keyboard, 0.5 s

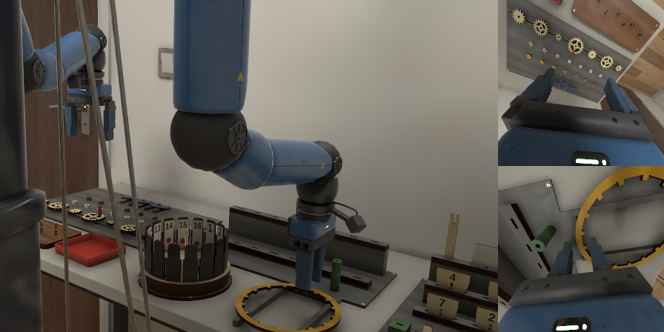R 135 416 924, -1 100 0, -54 0 -84, 34. L -379 231 1298, 0 100 0, -95 0 31, 94. Base. Camera 455, 1 22 98, 100 -6 0

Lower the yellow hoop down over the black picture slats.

R> d3 f3 s2 e1
